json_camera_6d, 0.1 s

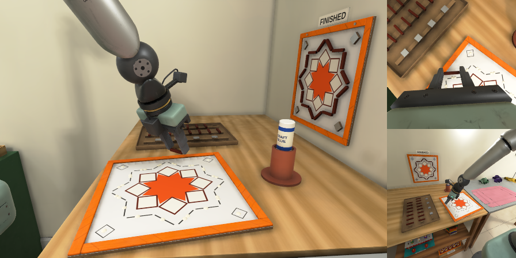R -42 42 545, 28 74 61, 80 17 -57, 40. Base. Camera 1024, -1 -96 -29
{"arm": {"position": [-0.042, 0.042, 0.545], "rotation": [0.525, -0.649, 0.550, 0.804, 0.166, -0.571], "gripper": 0.040}, "base": [0.000, 0.000, 0.000]}

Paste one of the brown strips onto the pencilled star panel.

{"arm": {"position": [-0.046, 0.054, 0.535], "rotation": [0.505, -0.650, 0.567, 0.822, 0.162, -0.547], "gripper": 0.035}, "base": [0.000, 0.000, 0.000]}
